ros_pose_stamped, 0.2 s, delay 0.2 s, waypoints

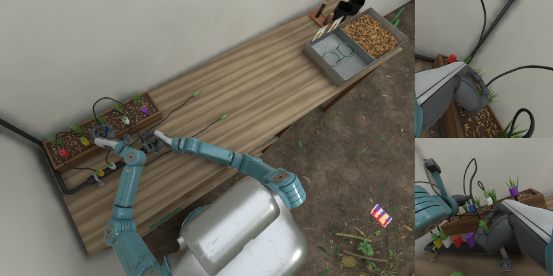R 566 73 66, 15 95 -29, 97 -9 22, 0, tips 22 36 105, 18 59 107, 6 45 63. L 715 171 146, 95 -27 -15, -27 -96 0, 0, tips 21 -42 104, 19 -57 107, 7 -44 63. Base. Camera 161 77 1047, 26 -26 -93, -56 -82 7
right_pose: {position: {x: 0.5663, y: 0.0732, z: 0.0663}, orientation: {x: -0.546, y: -0.587, z: -0.497, w: 0.332}}
right_gripper: {position: 0.0005}
right_thumb: {thumb_x: 0.0220, thumb_y: 0.0363, thumb_z: 0.1045}
right_index: {index_x: 0.0184, index_y: 0.0586, index_z: 0.1069}
right_middle: {middle_x: 0.0064, middle_y: 0.0450, middle_z: 0.0628}
left_pose: {position: {x: 0.7154, y: 0.1710, z: 0.1462}, orientation: {x: 0.752, y: -0.102, z: 0.645, w: 0.089}}
left_gripper: {position: 0.0000}
left_thumb: {thumb_x: 0.0207, thumb_y: -0.0419, thumb_z: 0.1045}
left_index: {index_x: 0.0193, index_y: -0.0571, index_z: 0.1066}
left_middle: {middle_x: 0.0067, middle_y: -0.0442, middle_z: 0.0633}
base: {forward: 0.0000, left: 0.0000, turn_left: 0.000}

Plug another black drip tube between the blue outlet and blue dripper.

right_pose: {position: {x: 0.5679, y: 0.0744, z: 0.0662}, orientation: {x: -0.552, y: -0.586, z: -0.493, w: 0.331}}
right_gripper: {position: 0.0000}
right_thumb: {thumb_x: 0.0221, thumb_y: 0.0567, thumb_z: 0.0908}
right_index: {index_x: 0.0234, index_y: 0.0375, index_z: 0.0921}
right_middle: {middle_x: 0.0065, middle_y: 0.0448, middle_z: 0.0622}
left_pose: {position: {x: 0.7161, y: 0.1721, z: 0.1229}, orientation: {x: 0.759, y: -0.100, z: 0.637, w: 0.091}}
left_thumb: {thumb_x: 0.0219, thumb_y: -0.0639, thumb_z: 0.0883}
left_index: {index_x: 0.0232, index_y: -0.0360, index_z: 0.0920}
left_middle: {middle_x: 0.0067, middle_y: -0.0450, middle_z: 0.0621}
